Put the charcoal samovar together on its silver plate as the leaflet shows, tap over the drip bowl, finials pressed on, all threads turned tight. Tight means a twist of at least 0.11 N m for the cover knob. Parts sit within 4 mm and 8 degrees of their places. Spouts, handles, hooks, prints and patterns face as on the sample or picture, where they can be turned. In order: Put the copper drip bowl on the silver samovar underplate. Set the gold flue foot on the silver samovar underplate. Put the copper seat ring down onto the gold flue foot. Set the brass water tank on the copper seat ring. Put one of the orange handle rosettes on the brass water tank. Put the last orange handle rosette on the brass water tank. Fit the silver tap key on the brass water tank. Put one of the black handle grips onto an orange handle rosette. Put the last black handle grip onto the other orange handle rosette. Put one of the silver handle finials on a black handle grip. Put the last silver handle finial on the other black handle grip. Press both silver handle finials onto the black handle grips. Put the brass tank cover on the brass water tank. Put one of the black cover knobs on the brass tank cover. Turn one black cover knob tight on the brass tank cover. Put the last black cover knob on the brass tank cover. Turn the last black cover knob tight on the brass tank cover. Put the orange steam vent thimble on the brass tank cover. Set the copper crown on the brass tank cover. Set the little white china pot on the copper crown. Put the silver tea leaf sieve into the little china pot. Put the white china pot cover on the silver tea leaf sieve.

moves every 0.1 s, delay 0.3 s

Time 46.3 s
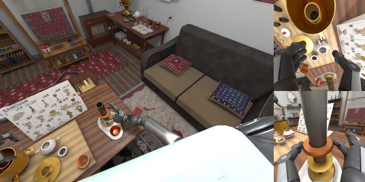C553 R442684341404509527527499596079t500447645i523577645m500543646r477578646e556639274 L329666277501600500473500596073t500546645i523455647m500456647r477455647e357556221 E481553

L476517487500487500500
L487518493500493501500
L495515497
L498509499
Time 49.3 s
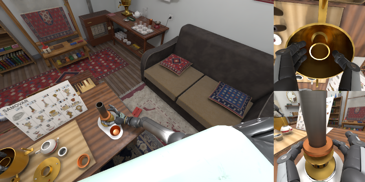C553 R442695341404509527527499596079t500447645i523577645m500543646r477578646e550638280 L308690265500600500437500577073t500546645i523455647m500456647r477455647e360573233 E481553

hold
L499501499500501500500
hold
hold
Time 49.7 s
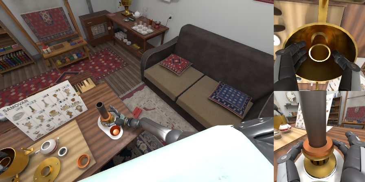C553 R442699341404508528528499596079t500447645i523577645m500543646r477578646e547637283 L308691265500600500437500577073t500546645i523455647m500456647r477455647e361574234 E481553

hold
L499502500
R499503501
hold
R499503501
hold
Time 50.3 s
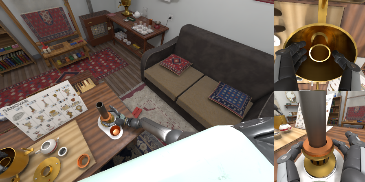C553 R442699341404509528528500596079t500447645i523577645m500543646r477578646e547637283 L308691265500600500437500578073t500546645i523455647m500456647r477455647e361574234 E481553

hold
Rt500510500m500485499 Lt500499500i500502500m500502500r500502500
Rt500503500m500495500 Lt500495500i500505500m500505500r500505500
Rt500499500m500501500 Lt500492500i500508500m500509500r500509500
Lt500489500i500510500m500511500r500511500
Rt500499500 Lt500489500i500511500m500511500r500511500
R499503500m500501500 Lt500490500i500505500m500505500r500505500
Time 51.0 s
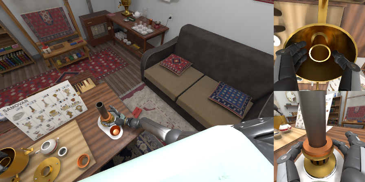C553 R442699341404509528528500596080t500446645i523577645m500544646r477578646e547636283 L308691265500600500437500578070t500545645i523457647m500457647r477457647e361574234 E481553

Rt500496501i500503499m500504500r500503499 Lt500501500i500505500m500499500r500505500
Rt500490501i500510495m500510500r500510495 Lt500493498i500503499m500504499r500503499
Rt500485500i500514493m500513500r500516490 Lt500479495i500510498m500513498r500510498
Rt500488499i500514492m500511500r500516489 Lt500465488i500516496m500520496r500516496
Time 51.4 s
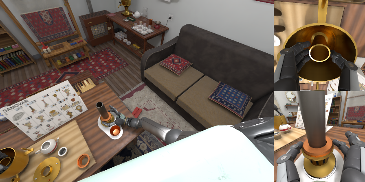C553 R442699342404509528528500596083t500445645i523577645m500545646r477578646e547636283 L308691265500600500437500578054t500537646i523468647m500465647r477468647e361574234 E481553

Rt500495499i500512492r500512491 Lt500463486i500516496m500523495r500516496
Rt500501500i500511492r500509493 Lt500463485i500518495m500527493r500516496
Ri500508493r500506496 Lm500528493
Rt500503500i500505496r500504497 Lt500464486i500517495m500527493r500515496
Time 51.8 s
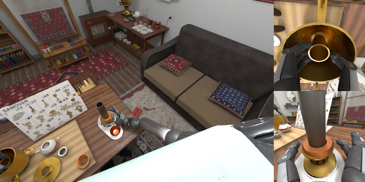C553 R442699341404509528528500596108t500432645i523590638m500557647r477592637e547636283 L308691265500600500437500578052t500534645i523473646m500464647r477475646e361574234 E481553

Rt500503500r500502498 Lt500465487r500514496
Rt500503500
R501502500t500503500r500504497 L500500500t500466487i500516496m500526494r500513496
R507502498t500503500r500504496 L500496500
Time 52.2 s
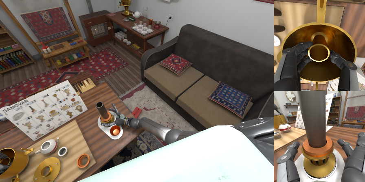C553 R442699341404509528528499596109t500433645i523601630m500560647r477602630e547636283 L308691265500600500437500578051t500533645i523473646m500465647r477476646e361574234 E481553

R515501495t500503500 L500489500t500467488i500515496
R528497490r500501499 L502475501
R540491487 L506461504
R544480485 L516450509
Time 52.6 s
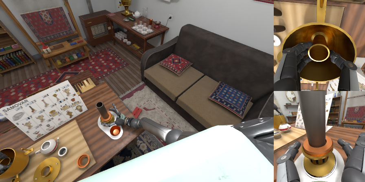C553 R443699341404509528528499596105t500437645i523602629m500560647r477601630e548637282 L309691264500600500437500578051t500533645i523473646m500464647r477475646e361573233 E481553

R542468487 L527449515
R539457488e551494465 L538457522
R534449490500499501500 L546468527
R532446491 L550474529499500499500t500468489m500525494
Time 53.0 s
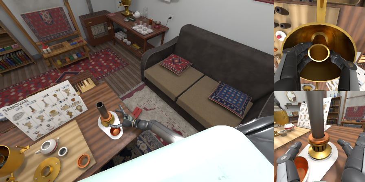C553 R458694336404509528528500596103t500439645i523602630m500560647r477603629e565639270 L312676267500600500437500578051t500533645i523473646m500464647r477475646e358563225 E481553

R533445491 L552477531
R533446490 L552479531
R531448490 L552479530
R527454491e519488489 L552478529e501490519
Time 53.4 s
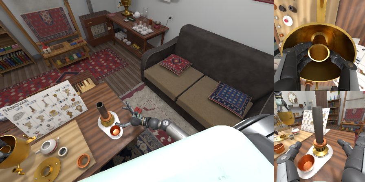C553 R474673332404510528528500596103t500439645i523602630m500560647r477602629e585635257 L330661277500600500437500578051t500533645i523473646m500464647r477475646e357556218 E481553

R521463493e524484489 L550479529e501488524
R515475495e521485494 L550479529499500498500e503489528
R509485497 L551479530e505483533
R503494499 L550480529e508478536
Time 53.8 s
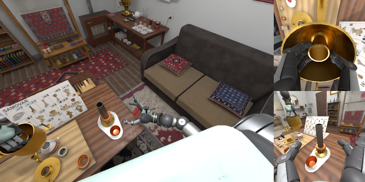C553 R488651328404509527527500596103t500439645i523602630m500560647r477602629e599628247 L353651291499600500437500578051t500533645i523473646m500464647r477475646e357554223 E481553

L550479529e511475538
L550479528e515473540
L549478529e519474542
L549479528e521477540
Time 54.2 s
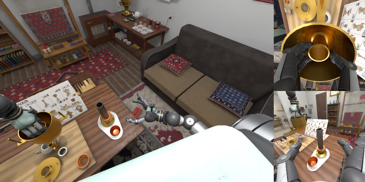C553 R493643326404509528528500596103t500439645i523602630m500560647r477602629e605624245 L375643304501600499437501578051t500533645i523473646m500464647r477475646e359548238 E481553

L549479528499500499500e526474541
L551478529e530474541
L550478528e531479537
L551477529e537474536
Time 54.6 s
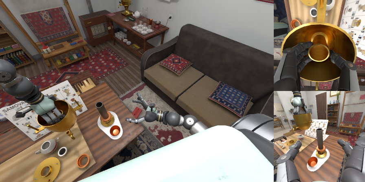C553 R493643326404508528528500596103t500439645i523602630m500560647r477602629e604624244 L398634317501600499437501578051t500533645i523473646m500464647r477475646e366538255 E481553

L549478528e539474533
L543480525e536480527
L537485521e532488523
L527495516e525496518
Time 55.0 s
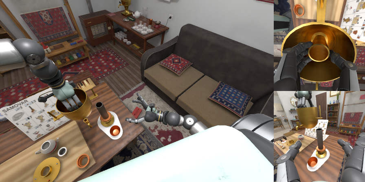C553 R493643326404508528528500596103t500439645i523602630m500560647r477602629e604624244 L421624330501600498437502578051t500533645i523473646m500464647r477475646e380529273 E481553

L519506510e519501515
L510511504e511503509
L503511501e506502505
L499506499e502500501
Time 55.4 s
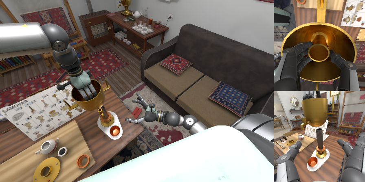C553 R492643326404508528528500596103t500439645i523602630m500560647r477602629e604624244 L438619340501600498437502578051t500533645i523473646m500464647r477475646e393525284 E481553

Le501497500
L499498498
hold
hold
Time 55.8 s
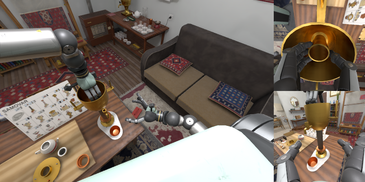C553 R492643326404508528528500596103t500439645i523602630m500560647r477602629e604624244 L440624342502600498437502578051t500533645i523473646m500464647r477475646e396528287 E481553

hold
hold
hold
hold
hold
